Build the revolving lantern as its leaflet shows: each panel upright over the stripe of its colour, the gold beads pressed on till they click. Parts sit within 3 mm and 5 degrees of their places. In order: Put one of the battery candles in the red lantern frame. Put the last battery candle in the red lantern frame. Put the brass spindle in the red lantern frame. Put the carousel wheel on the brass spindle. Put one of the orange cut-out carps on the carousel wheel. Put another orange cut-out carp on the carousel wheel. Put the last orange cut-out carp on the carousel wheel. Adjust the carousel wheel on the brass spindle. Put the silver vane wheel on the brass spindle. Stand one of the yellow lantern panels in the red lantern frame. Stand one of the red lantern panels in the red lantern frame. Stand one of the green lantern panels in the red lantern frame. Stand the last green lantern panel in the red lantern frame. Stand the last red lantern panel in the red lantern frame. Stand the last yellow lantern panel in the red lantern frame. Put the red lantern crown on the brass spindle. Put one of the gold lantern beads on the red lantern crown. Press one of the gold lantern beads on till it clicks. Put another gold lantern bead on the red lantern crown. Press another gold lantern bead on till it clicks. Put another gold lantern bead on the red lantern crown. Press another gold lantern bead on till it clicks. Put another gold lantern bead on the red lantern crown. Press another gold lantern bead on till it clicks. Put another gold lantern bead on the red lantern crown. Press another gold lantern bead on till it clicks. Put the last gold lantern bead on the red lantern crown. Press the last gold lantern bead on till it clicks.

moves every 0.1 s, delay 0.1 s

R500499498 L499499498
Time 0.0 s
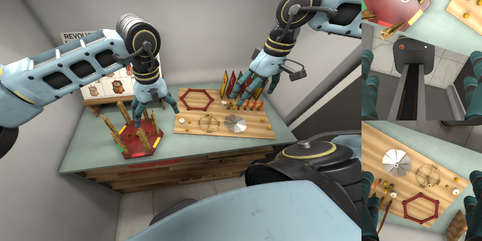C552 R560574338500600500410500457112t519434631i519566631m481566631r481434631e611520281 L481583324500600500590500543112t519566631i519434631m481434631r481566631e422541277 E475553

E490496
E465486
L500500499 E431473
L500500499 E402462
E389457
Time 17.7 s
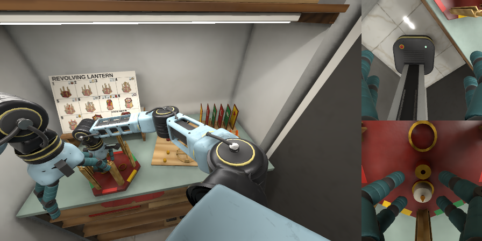C539 R414635342498600500521500402040t519472631i519528631m481527631r481472631e492571343 L436587294500600500550500587112t519566631i519434631m481434631r481566631e413544222 E440539

R523425511
R528423514i500499500
R534425517
R539428520500500499500
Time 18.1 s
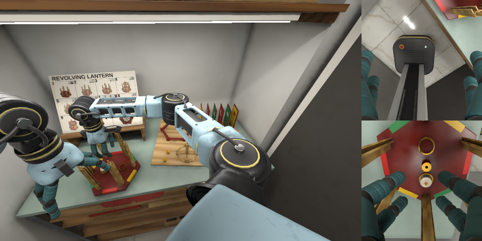C539 R422612347498600500521500402038t519473631i519527631m481527631r481473631e500562349 L436587294500600500550500587112t519566631i519434631m481434631r481566631e413544222 E440539

R546438524
R554453528
R561472532
R567490536
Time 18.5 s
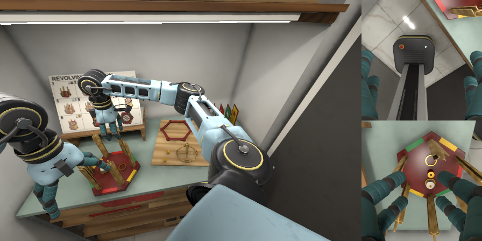C539 R437596355498600500521501402038t519473631i519527631m481527631r481473631e513557354 L436587294500600500550500587112t519566631i519434631m481434631r481566631e413544222 E440539

R568503536500494499500
R564508533500484499500
R558510530500473499500
R552509527500465499500
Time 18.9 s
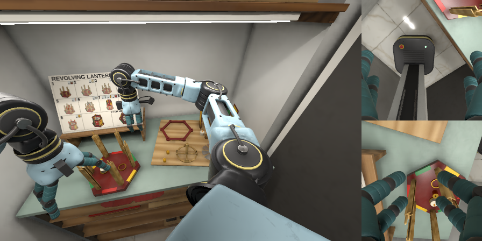C539 R456597366498600500533501406038t519473631i519527631m481527631r481473631e532557355 L436587294500600500550500587112t519566631i519434631m481434631r481566631e413544222 E440539

R549509525500459499500
R547509524501457499500
R547508524501456499500
R547508524501455499500
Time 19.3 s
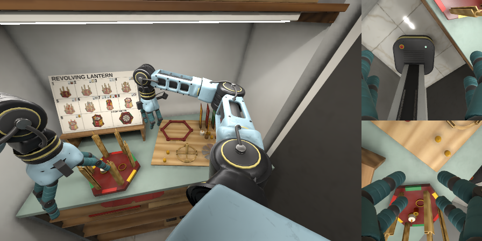C539 R471600375499600499570500429038t519473631i519527631m481527631r481473631e544557353 L436587294500600500550500587112t519566631i519434631m481434631r481566631e413544222 E440539

R547508524501455500500
R546508525501455500500
R546508524501455500500
R546508524501455499500
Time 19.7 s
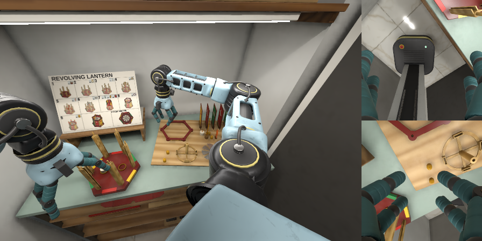C539 R485603383499600499595501470038t519473631i519527631m481527631r481473631e554556350 L436587294500600500550500587112t519566631i519434631m481434631r481566631e413544222 E440539

R546508524501455499500
R547508524501455499500
R546508524501455500500
R547508524500455500500
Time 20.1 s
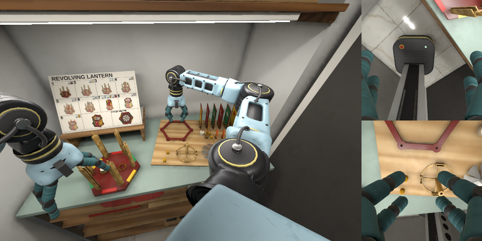C539 R499606391500600499598500518038t519473631i519527631m481527631r481473631e562555346 L436587294500600500550500587112t519566631i519434631m481434631r481566631e412544222 E440539

R546508524500455500500e515500492
R547508525501455500500
R546508525501455500500
R547509524501455500500
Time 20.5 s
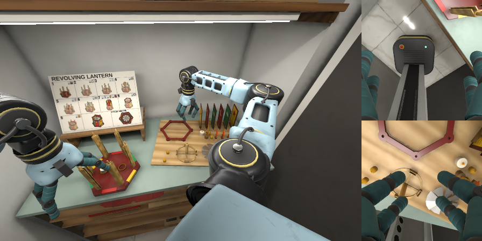C539 R513609399499600499579501561038t519473631i519527631m481527631r481473631e566554343 L435587294500600500550500587112t519566631i519434631m481434631r481566631e412544222 E440539

R546510524501455499500
R546512523501456499500
R539525520501462500500
R528545514501472500500
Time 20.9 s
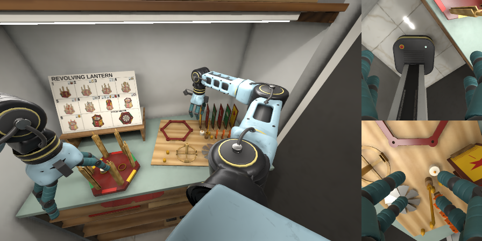C539 R527613407500600499543501590038t519473631i519527631m481527631r481473631e568554342 L435587294500600500550500587112t519566631i519434631m481434631r481566631e412544222 E440539

R517561508501483500500
R509566504
R505560501501496500500
R503547499501498500500
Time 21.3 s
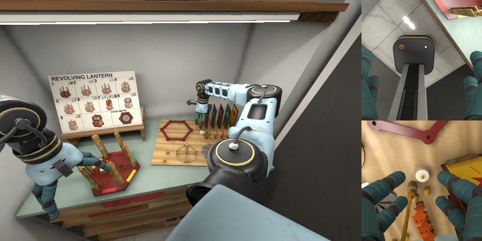C539 R531632409500600499529501596038t519473631i519527631m481527631r481473631e565555344 L435587294500600500550500587112t519566631i519434631m481434631r481566631e412544222 E440539

R502532498
hold
hold
hold
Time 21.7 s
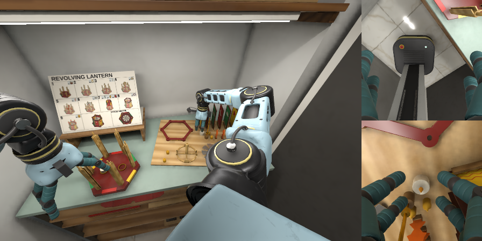C539 R532641409500600500528500596038t519473631i519527631m481527631r481473631e563556345 L435587294500600500550500587112t519566631i519434631m481434631r481566631e412544222 E440539

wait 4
R499499498
hold
hold
hold
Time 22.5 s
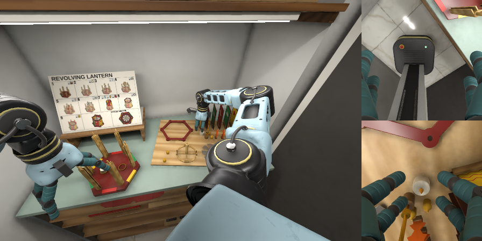C539 R532641409500600500528500596038t519473631i519527631m481527631r481473631e563556345 L435587294500600500550500587112t519566631i519434631m481434631r481566631e412544222 E440539

hold
R500504499
R499509499501500500500
R499516499
R499520498
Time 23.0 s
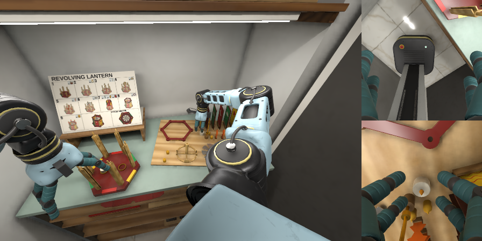C539 R531643409500600500528500596038t519473631i519527631m481527631r481473631e562557346 L435587294500600500550500587112t519566631i519434631m481434631r481566631e412544222 E440539

R500520498
R500518498
R501512499
hold
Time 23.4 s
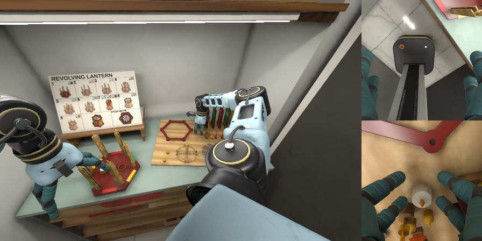C539 R531649409500600500528500596038t519473631i519527631m481527631r481473631e560558347 L435587294500600500550500587112t519566631i519434631m481434631r481566631e412544222 E440539

hold
Rt500506500i500495500m500495500r500505500
R500499498
Rt500501500i500499500m500499500r500502500
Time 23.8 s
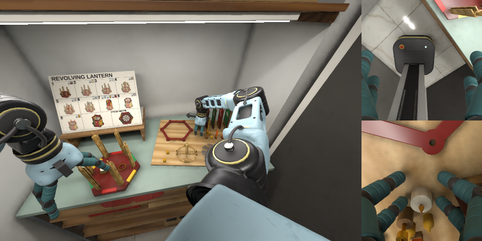C539 R531650409500600500528500596033t519476631i519525631m481525631r481475631e560559347 L435587294500600500550500587112t519566631i519434631m481434631r481566631e412544222 E440539

Rt500507498i500490497m500490497r500511497
R500498499t500501500i500498500m500498500r500502500
R500494499t500501500
R500489499
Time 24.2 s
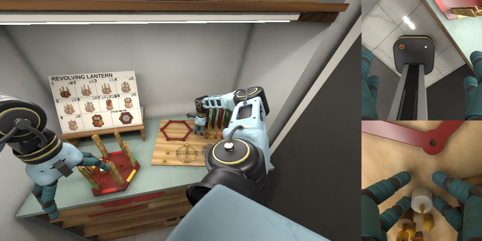C539 R531650409500600501528499596023t519480631i519519630m481522631r481479631e560559347 L435587294500600500550500587112t519566631i519434631m481434631r481566631e412544222 E440539

R500483498
R500480498
R501479498
R500481498r500502500
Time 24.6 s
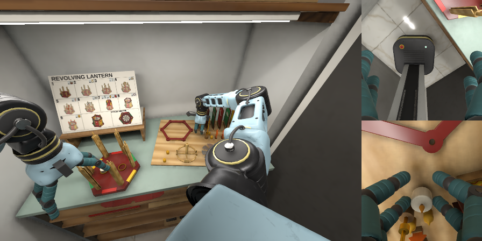C539 R531645409500600501528499596025t519479631i519521631m481522631r481478631e562557346 L435587294500600500550500587112t519566631i519434631m481434631r481566631e412544222 E440539

R500486499m500498500
hold
Rr500502499
hold
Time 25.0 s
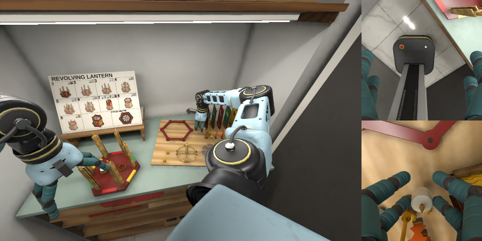C539 R531642409500600501528499596025t519479631i519521631m481522632r481478632e563556345 L435587294500600500550500587112t519566631i519434631m481434631r481566631e412544222 E440539

hold
hold
R501488498m500497499
R501476498e507500496 Le501500502
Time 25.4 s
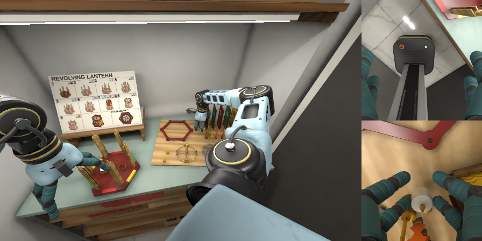C539 R531641409500600501528499596025t519479631i519521631m481522632r481479631e563556345 L435587294500600500550500587112t519566631i519434631m481434631r481566631e412544222 E440539

R500457498r500502499
R500444496
R498440485500499500500
R496442472500498500500r500503500
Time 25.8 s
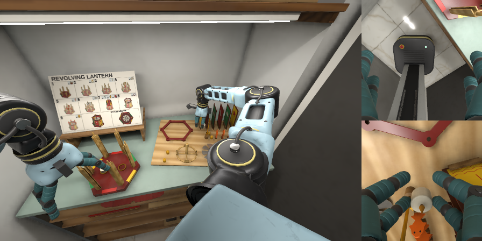C539 R531629409500600501528499596026t519479631i519521631m481521631r481478631e568555342 L435587294500600500550500587112t519566631i519434631m481434631r481566631e412544222 E440539

R491455452500496500500
R486468435499495500500e531491470
R481479423499494500500e530492468
R476484419499493500500e525495471
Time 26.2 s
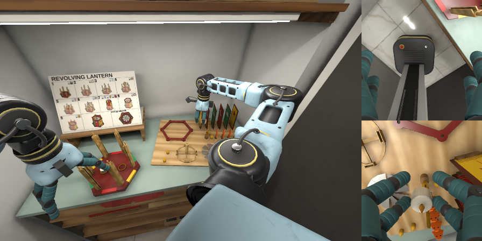C539 R528615395500600502524498597026t519479631i519521631m481521631r481478631e577551333 L435587294500600499550500587112t519566631i519434631m481434631r481566631e412544222 E440539

R471485419499492500500r500503499e519495476
R467485420499492500500m500497499e513498483
R461484423499492500500e504500494
R456484426499492500500r500503499e496501505
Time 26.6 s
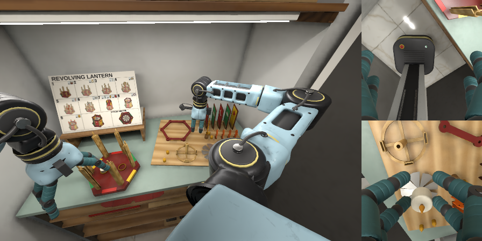C539 R519611371500600503516497599026t519479631i519521631m481521631r481479631e583551326 L435587294500600499550500587112t519566631i519434631m481434631r481566631e412544222 E440539

R449483432499491500500e485504520
R444483437498491500500
R438483444498491500500r500504499
R432483451499491500500
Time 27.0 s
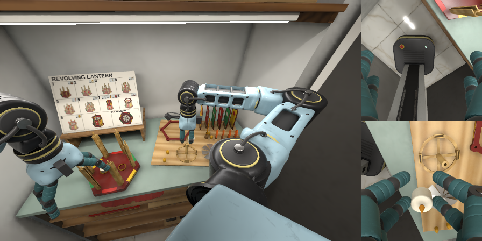C539 R503606351500600503507497600026t519479631i519521631m481521631r481479631e576552335 L435587294500600500550500587112t519566631i519434631m481434631r481566631e412544222 E440539

R426483460499491500500
R422482468499491500500
R419482476499491501500
R418483484500491501500
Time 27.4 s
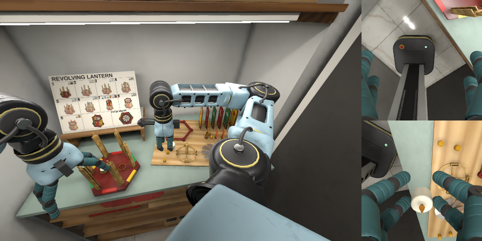C539 R481600339501600502498498600026t519479631i519521631m481521631r481479631e552556351 L435587294500600500550500587112t519566631i519434631m481434631r481566631e413544222 E440539

R417484491500491501500e408506519
R416484498501492501500
R416485504501492501500
R418489509501493501500
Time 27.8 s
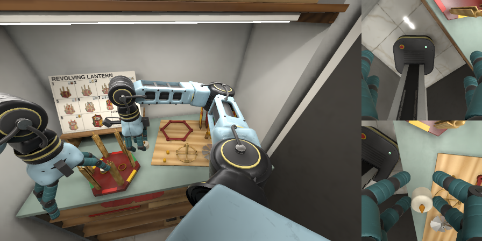C539 R456596337501600502489498599026t519479631i519521631m481521631r481479631e524558355 L436587294500600500550500587112t519566631i519434631m481434631r481566631e413544222 E440539

R427507511501494501500
R439529512501495501500
R456553509501496502500
R471569507
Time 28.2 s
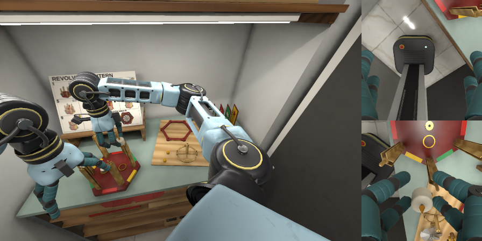C539 R433598340502600501482499598026t519479631i519521631m481521631r481479631e506560352 L436587294500600500550500587112t519566631i519434631m481434631r481566631e413544222 E440539

R482580505501498502500
R487583504
R490580503
R491572503501499501500
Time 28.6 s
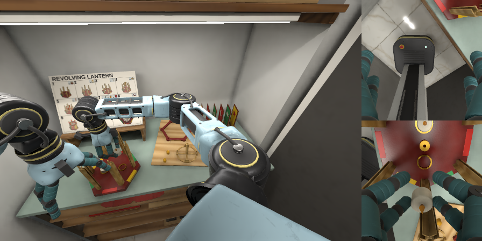C539 R426622342501600502480498598026t519479631i519521631m481521631r481479631e502568349 L436587294500600500550500587112t519566631i519434631m481434631r481566631e413544222 E440539

R494558502
R497543501
R500527500m500496499
Rr500504499
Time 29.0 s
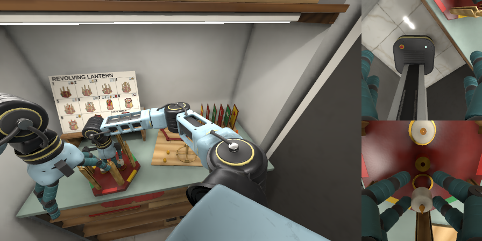C539 R424640343501600502480498598026t519479631i519521631m481521631r481479631e500574347 L436587294500600500550500587112t519566631i519434631m481434631r481566631e413544222 E440539

hold
hold
hold
hold
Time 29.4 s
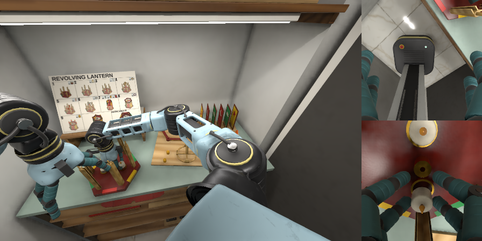C539 R424642343500600502479498598026t519479631i519521631m481521631r481479631e500575347 L436587294500600500550500587112t519566631i519434631m481434631r481566631e413544222 E440539

R500502500
R499505500
R498508500
R498509499
R499508499500500500500
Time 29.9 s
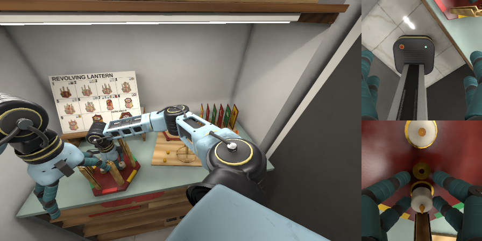C539 R424644343500600502479498598026t519479631i519521631m481521631r481479631e499576346 L436587294500600500550500587112t519566631i519434631m481434631r481566631e413544222 E440539

R500507499
R501505499
hold
hold
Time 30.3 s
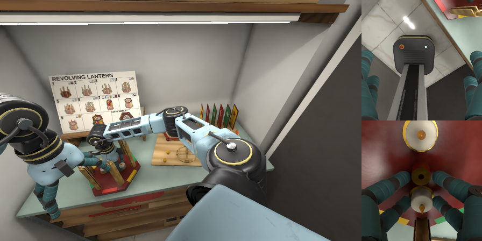C539 R423646343500600502479498598026t519479631i519521631m481521631r481479631e499576346 L436587294500600500550500587112t519566631i519434631m481434631r481566631e413544222 E440539

Rr500504499
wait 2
Rt500493500i500507500m500503499r500497500
Rm500504499r500495500
Rt500495500m500505499r500494500
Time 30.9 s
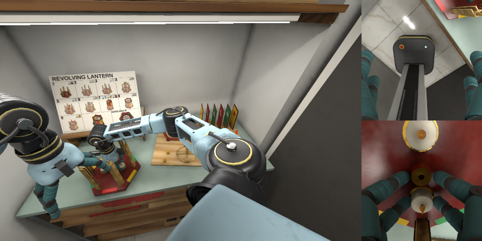C539 R424647343500600502479498598035t519474631i519525631m481523630r481477631e499577346 L436587294500600500550500587112t519566631i519434631m481434631r481566631e413544222 E440539

Rm500504500
Rm500503501r500497500
hold
R501494500
R502484501500501500500
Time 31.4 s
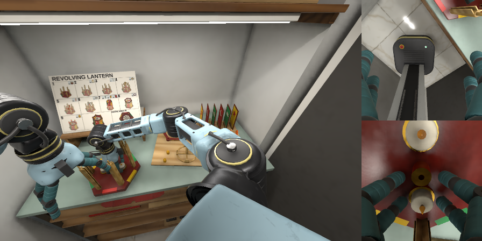C539 R424647343500600502479498598039t519473631i519528631m481527631r481473631e499577346 L436587294500600500550500587112t519566631i519434631m481434631r481566631e413544222 E440539

R503468502500502500500
R505452503500503500500
R506437504500504500500t500505500i500495500m500495500r500505500
R507427506500505500500
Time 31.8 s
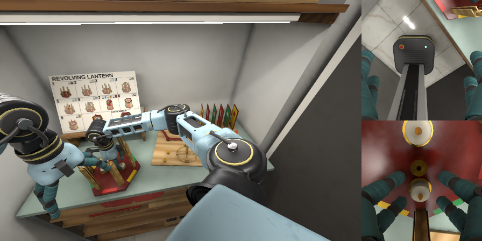C539 R424637344500600502481498598039t519473631i519528631m481527631r481473631e501572348 L436587294500600500550500587112t519566631i519434631m481434631r481566631e413544222 E440539

R511422510500507499500t500505500i500495500m500495500r500505500
R517421516500511499500t500505500i500495500m500495500r500505500
R525427525499516499500t500503499i500496499m500496499r500504499
R533438533499522500500t500511497i500484495m500484495r500516495
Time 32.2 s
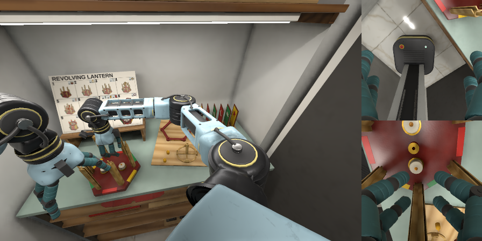C539 R428614348500600502490498599026t519479631i519521631m481521631r481479631e505563351 L436587294500600500550500587112t519566631i519434631m481434631r481566631e413544222 E440539

R541456542499527500500t500504499i500495499m500495499r500505499
R549478549500533500500t500508498i500487496m500487496r500512496
R554496555500536499500t500495502i500506503m500506503r500494503
R557507558500538499500m500507502
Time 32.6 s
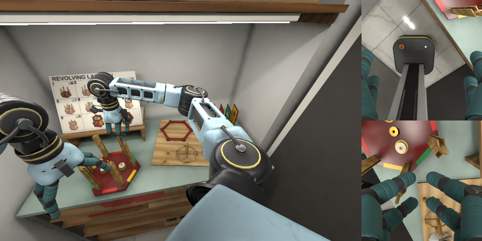C539 R440601362500600501519499598008t519487629i519511628m481511628r481489628e517560354 L436587294500600500550500587112t519566631i519434631m481434631r481566631e413544222 E440539

R557511560499539500500i500508503r500492503
R558511560500539500500
R556511557500537500500i500502500
R552510553500534500500
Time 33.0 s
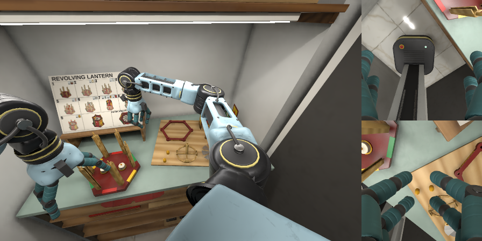C539 R457604380500600500557500582021t519481631i519518631m481519631r481482631e531560355 L436587294500600500550500587112t519566631i519434631m481434631r481566631e413544222 E440539

R544509544500529500500
R534507534501523500500
R523504523501516500500
R513502512
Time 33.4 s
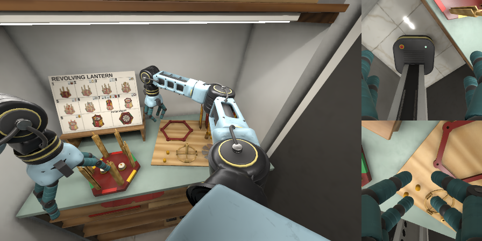C539 R470607394500600500579501561022t519481631i519519631m481519631r481481631e536560354 L436587294500600500550500587112t519566631i519434631m481434631r481566631e412544222 E440539

hold
hold
R501499499
hold
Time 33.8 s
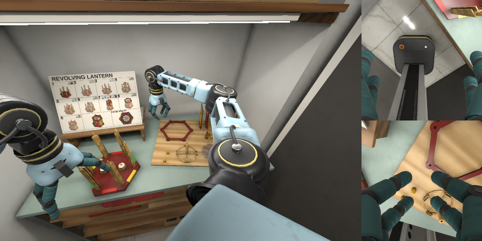C539 R473608397500600500582500557022t519481631i519519631m481519631r481481631e537560354 L436587294500600500550500587112t519566631i519434631m481434631r481566631e413544222 E440539

hold
B500499496
B498498484
B496496466
B494494449
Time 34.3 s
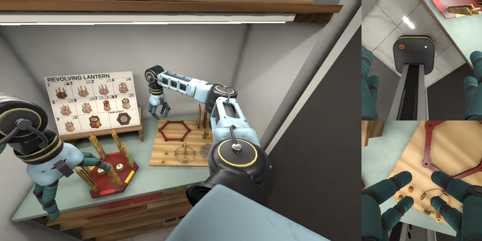C539 R473608397500600500582500557022t519481631i519519631m481519631r481481631e538560355 L436587294500600500550500587112t519566631i519434631m481434631r481566631e414544222 E440539

B493492438
B493491432
B493491432
B493492438
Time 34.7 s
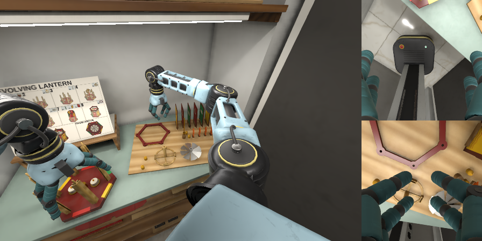C539 R473608397500600500582500557022t519481631i519519631m481519631r481481631e536560354 L436587294500600499550500587112t519566631i519434631m481434631r481566631e412544221 E440539

B494494450
B496496465
B498498483
hold
